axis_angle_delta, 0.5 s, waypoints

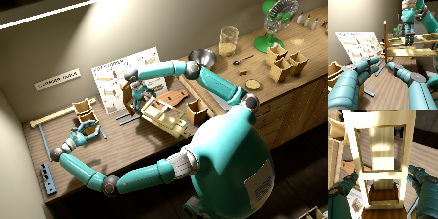R 465 99 239, -12 -23 -97, -14 97 -21, 105, tips 0 -63 145, 12 59 147, -12 59 147. L 558 368 212, 15 -99 -8, -99 -15 -1, 19, tips 0 19 145, 12 -18 147, -12 -17 147. Base. Camera -416 754 1443, 49 -44 -75, -68 -73 -2

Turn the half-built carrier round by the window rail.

right position: -0.5 -0.2 -0.6; rotation: 0.00 -0.23 -0.97 20.9; gripper: 9.0; thumb: 0.0 3.9 -0.1; index: 0.0 -2.7 0.0; middle: 0.0 -3.1 0.0
left position: -0.1 0.0 -0.1; rotation: 0.39 0.91 -0.12 0.1; gripper: 1.9; thumb: 0.0 0.0 0.0; index: 0.0 0.0 0.0; middle: 0.0 0.0 0.0
base: 0.0 0.0 0.0
